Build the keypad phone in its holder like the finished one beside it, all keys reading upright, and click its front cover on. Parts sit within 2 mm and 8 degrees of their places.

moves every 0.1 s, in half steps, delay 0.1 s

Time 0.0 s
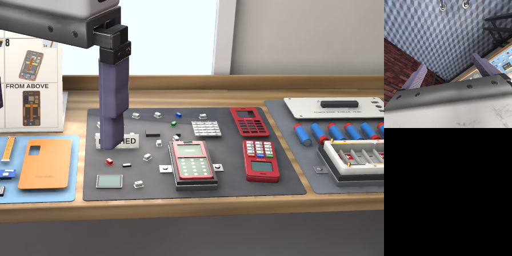C527 R474557358500600500409500542110e405530407

hold
B504499500
B513497500
B526495500
B539492500
B550490500
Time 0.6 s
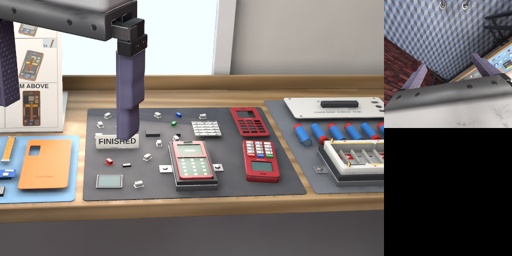C527 R479557365500600501409500542110e411530415

B557488500
B562488500
B565487500
B564487501
B560488501
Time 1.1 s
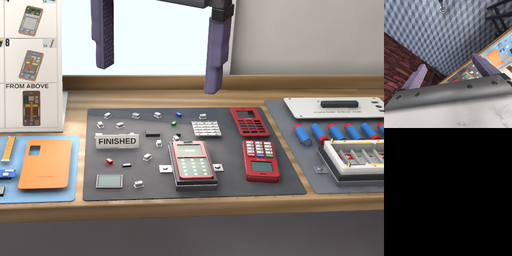C527 R496557389500600500409500542110e426530436

B553490500
B543491500
B532493500
B519496500
hold
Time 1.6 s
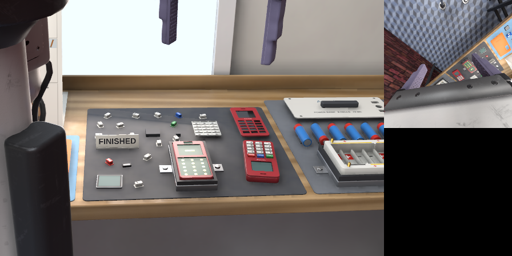C527 R511557410500600500409500542110e442530459

hold
hold
hold
hold
hold
